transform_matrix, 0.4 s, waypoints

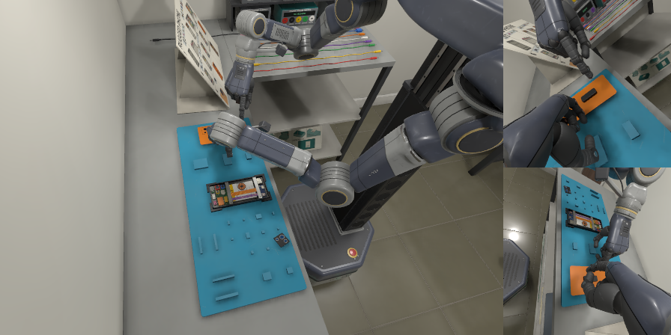R 374 -231 894, -11 -15 -98, 55 81 -19, 0, tips 33 78 94, 29 110 121, 5 40 64, -10 37 59, -22 38 55. L 461 -97 835, -1 0 -100, 0 100 0, 11, tips 18 -28 107, 18 -65 108, 6 -43 74, -10 -40 66, -21 -39 59. Base. Camera 553 447 1518, -18 -55 -82, -97 24 5
right matrix: -0.825 0.553 -0.112 0.374 0.565 0.811 -0.151 -0.231 0.007 -0.188 -0.982 0.894; gripper: 0.000; thumb: 0.033 0.078 0.094; index: 0.029 0.110 0.121; middle: 0.005 0.040 0.064; ring: -0.010 0.037 0.059; little: -0.022 0.038 0.055
left matrix: -1.000 -0.003 -0.007 0.461 -0.003 1.000 0.004 -0.097 0.007 0.004 -1.000 0.835; gripper: 0.011; thumb: 0.018 -0.028 0.107; index: 0.018 -0.065 0.108; middle: 0.006 -0.043 0.074; ring: -0.010 -0.040 0.066; little: -0.021 -0.039 0.059
base: 0.000 0.000 0.000

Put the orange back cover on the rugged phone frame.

right matrix: -0.825 0.553 -0.113 0.375 0.565 0.811 -0.155 -0.231 0.006 -0.192 -0.981 0.894; thumb: 0.033 0.078 0.095; little: -0.022 0.037 0.055
left matrix: -1.000 -0.004 -0.002 0.457 -0.004 1.000 -0.002 -0.184 0.002 -0.002 -1.000 0.829
